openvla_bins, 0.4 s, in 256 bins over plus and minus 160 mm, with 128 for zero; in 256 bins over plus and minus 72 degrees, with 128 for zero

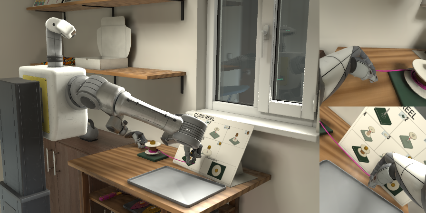R 155 275 1790, 0 98 18, 66 -14 74, 0, tips 19 47 124, 19 58 125, 7 48 68, -12 47 60. L -91 246 2205, 52 81 -27, -62 15 -77, 0, tips 19 -44 123, 20 -56 124, 7 -49 68, -11 -47 60. Base. Camera 673, -1 -98 -19

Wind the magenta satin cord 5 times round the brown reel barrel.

128 128 128 128 128 128 0 128 128 128 128 128 128 128 128 128 128 128 128 129 127 128 128 129 127 0 128 128 128 128 128 128 128 128 128 128 128 128 128 128 128
